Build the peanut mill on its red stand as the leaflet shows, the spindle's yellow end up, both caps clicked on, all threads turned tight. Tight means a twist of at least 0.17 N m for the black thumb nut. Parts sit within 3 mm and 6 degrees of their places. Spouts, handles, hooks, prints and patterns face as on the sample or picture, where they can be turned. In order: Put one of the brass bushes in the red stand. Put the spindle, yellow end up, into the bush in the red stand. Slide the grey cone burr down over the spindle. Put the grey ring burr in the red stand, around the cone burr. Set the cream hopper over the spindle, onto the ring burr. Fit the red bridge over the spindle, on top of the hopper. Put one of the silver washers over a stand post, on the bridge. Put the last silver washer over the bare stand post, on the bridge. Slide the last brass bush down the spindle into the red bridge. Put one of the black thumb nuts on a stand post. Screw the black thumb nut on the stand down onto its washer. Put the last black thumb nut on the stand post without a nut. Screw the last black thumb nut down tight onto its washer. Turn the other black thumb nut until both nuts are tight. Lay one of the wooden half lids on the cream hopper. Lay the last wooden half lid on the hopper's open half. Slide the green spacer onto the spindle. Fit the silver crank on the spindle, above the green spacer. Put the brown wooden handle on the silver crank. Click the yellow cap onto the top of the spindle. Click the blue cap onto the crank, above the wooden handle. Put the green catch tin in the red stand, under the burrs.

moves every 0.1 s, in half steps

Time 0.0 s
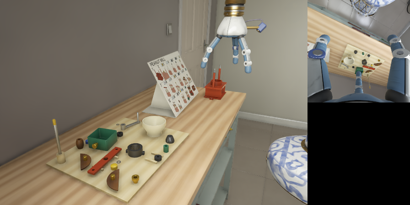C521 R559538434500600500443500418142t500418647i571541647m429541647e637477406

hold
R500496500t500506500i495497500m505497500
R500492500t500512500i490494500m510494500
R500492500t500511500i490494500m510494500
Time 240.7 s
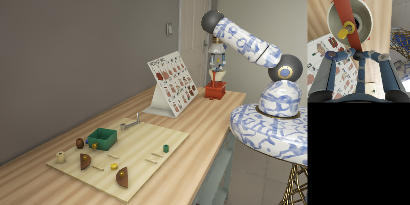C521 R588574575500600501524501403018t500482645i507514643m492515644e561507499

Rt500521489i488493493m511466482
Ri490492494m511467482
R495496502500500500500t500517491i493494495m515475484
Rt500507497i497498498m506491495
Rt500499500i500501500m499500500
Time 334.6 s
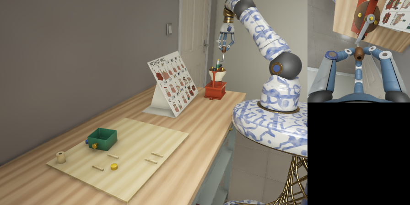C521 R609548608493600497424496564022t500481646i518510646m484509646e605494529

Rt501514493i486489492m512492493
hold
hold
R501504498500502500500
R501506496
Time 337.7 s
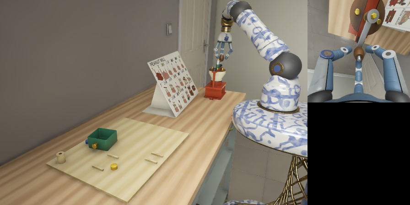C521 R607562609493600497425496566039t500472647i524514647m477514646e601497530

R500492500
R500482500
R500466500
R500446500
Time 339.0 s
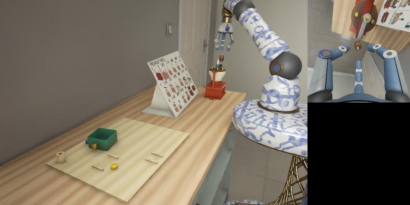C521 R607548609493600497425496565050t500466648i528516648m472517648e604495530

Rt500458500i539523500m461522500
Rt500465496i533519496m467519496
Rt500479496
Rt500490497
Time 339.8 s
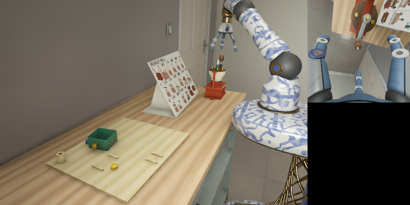C521 R607548608493600497425496565142t500418647i571541647m429541647e604495530

B500525500
B500537500
B499542500
B499541500
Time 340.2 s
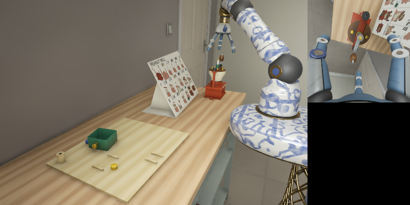C521 R599548594493600497424496565142t500418647i571541647m429541647e597495517

B500534500
B500522500
hold
hold
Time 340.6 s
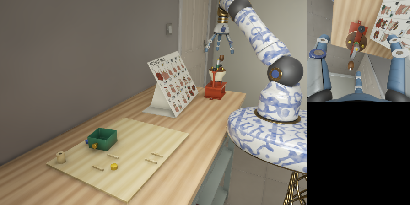C521 R595548587493600497424496565142t500418647i571541647m429541647e592495508

hold
hold
hold
hold
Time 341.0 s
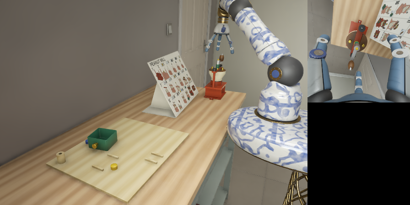C521 R595548587493600497424496565142t500418647i571541647m429541647e592495508

R500500500t500501500m501500500
R493502491t500506500i495497500m505497500
R484504479500498500500t500512500i490494500m510494500
R472508460500496500500m510494500
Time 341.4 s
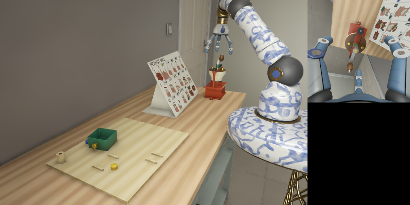C521 R593549584493600497424496565129t500427647i563536647m437536647e590494506

R460512440500492500500t500509499i491495499m509494499
R446514422501490498500t500506499i491495499m509494499
R437516412501490498500t500505500i491495500m510494500
R433520405500490500500t500506500i490494500m511494500e476456410
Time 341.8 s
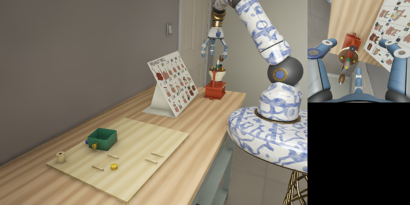C521 R580553567493600498419496559107t500435647i552530647m449529646e584483489

R435520405500490500500t500507500i489494500m511494500
R435520405499490497500t500508500i490494500m511494500
R434520407499490497500t500508500i490494498m511494496
R432522407498490499500t500509500i490494494m511494492
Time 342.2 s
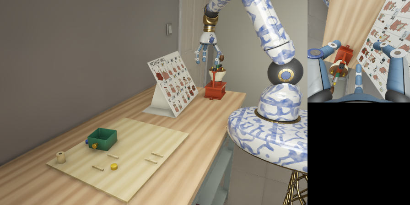C521 R567557549494600499416496554083t500444647i541524646m461522646e583475471

R434520407500490500500t500509500i490494491m511494488
R434520407500490500500t500509500i489494488m510494490e516482446
R435520405498490499500t500511495i490494492m510495494e511486453
R432522407499488497500t500512490i491495495m503498497
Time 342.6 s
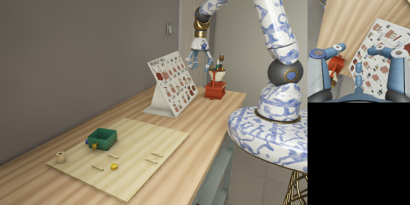C521 R551562525495600499411496546050t500459644i526515634m476514633e587470459

R434522407500488500500t500511487i497499498m503498499
R435522405500490500500t500512491i497498499m503498500
R436520408500490500500t500509495i498499500
R434522409498490499500t500507498
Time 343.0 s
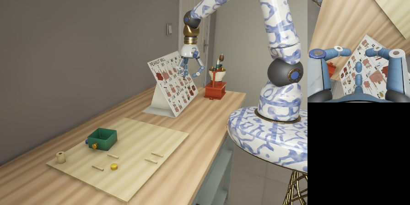C521 R536567505496600499408497539036t500473633i522513632m479512633e589469452

R434522409498490499500t500496503i497498499m503498499
R433522405500488500500t500494502i499500500m500501500e477510466
R434522407500490500500t500501499m499500500
R434522407500490500500t500506498
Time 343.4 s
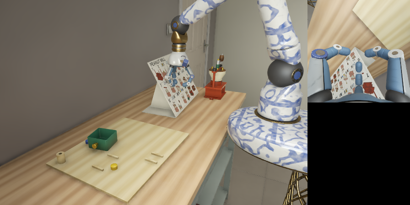C521 R521572484497600499405498531035t500471633i521512632m479512632e584471445

R432524407500490500500
R432524407500490500500
R436524408500490500500
R435524410499488502500
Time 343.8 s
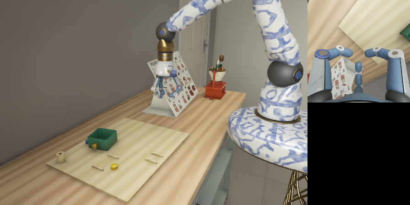C521 R506578463498600500403498524033t500475633i521512632m479512632e576475437

R432526407499488502500e458534457
R434526409500490500500e457538456
R434526409500490500500e455542460
R435526410500490500500e456546462
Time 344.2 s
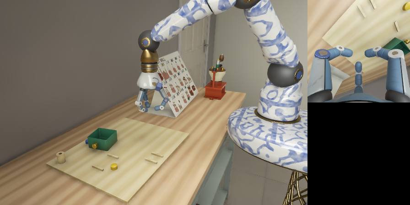C521 R492584443499600500401499516033t500475633i521512632m479512632e566484428

R435528410499490502500e456550464
R434530409499490502500e456558464
R433532411499490502500
R433534411500488500500
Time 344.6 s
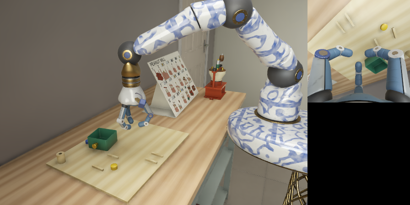C521 R477591422500600500400500508033t500475633i521512632m479512632e556497420

R434536414500488500500
R440540420499490502500
R448542434499492502500
R465542457499494502500
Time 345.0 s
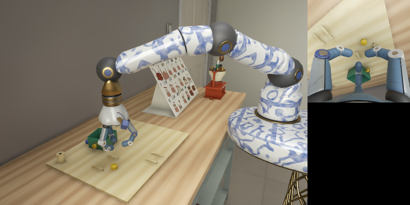C521 R466600406501600501400501501033t500475633i521512632m479512632e545516416

R477542475
R489532489497498501500
R496522500
R499510504
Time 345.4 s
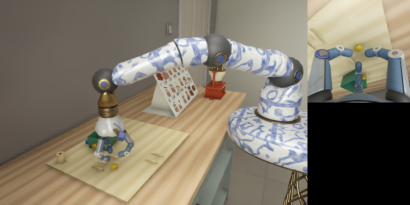C521 R464607403501600500400501499033t500475633i521512632m479512632e542524416

R499504502
R500500500
hold
hold
R500512500502500501500
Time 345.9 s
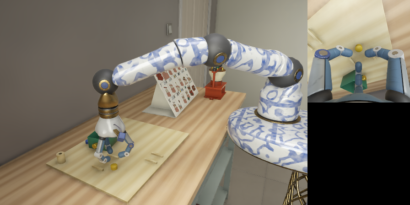C521 R464607403500600500400500499033t500475633i521512632m479512632e542524416

R500524500
R500534500
R500538500
R500530500
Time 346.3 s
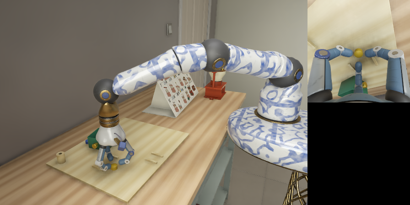C521 R464615403500600500400500499033t500475633i521512632m479512632e541528415

R500518500
R500506500
R500502500
Rt500502500i498498500m503499500
Rt500504500i496497500m504498500
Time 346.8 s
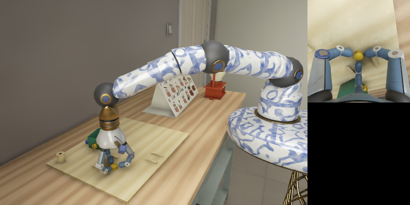C521 R464616403500600500400500499032t500476633i520512632m479512632e541529415

Rt500504500m504498500
Rt500504500i496498500m504498500
Rt500504500i496498500m504498500
Rt500504500i496498500m504498500
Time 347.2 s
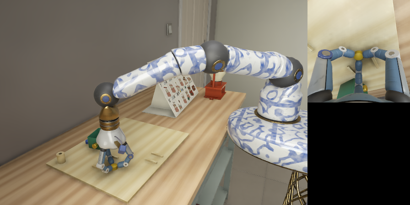C521 R464616403500600500400500499021t500481633i516509633m484509633e541529415

Rt500504500i496497500m504498500
Rt500501498i498498498m503499498
Rt500504496i493496494m507496494
Rt500508494i488493491m512493491
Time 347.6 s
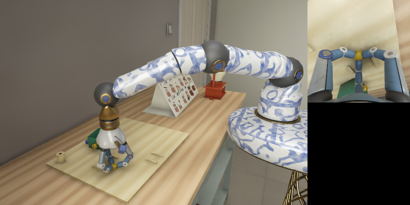C521 R464616403500600500400500499018t500482633i515508633m486509633e541529415

R502498501
R502490501t500507496i490495493m509494494
R500480500
R500464500
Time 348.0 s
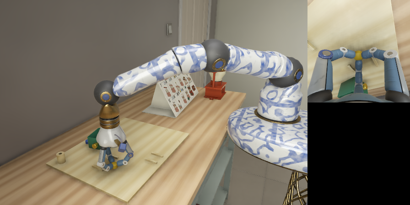C521 R464614403500600500400500499017t500482632i514508632m486508631e541527415

R502454501
R502458501
R500468500
R499484502
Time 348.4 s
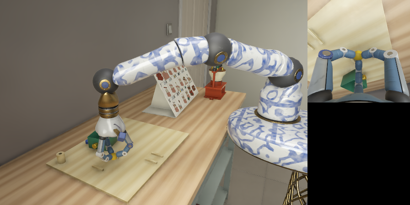C521 R464606403500600500400500499017t500482632i514508632m486508631e542523416

hold
hold
hold
R503490503
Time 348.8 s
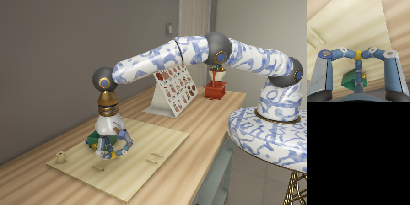C521 R464605404500600500400500499017t500482632i514508632m486508631e542523416

R509480510500504500500e511478493
R520468527500508500500e521454495
R532460546500510500500e529434502
R546456564500512500500
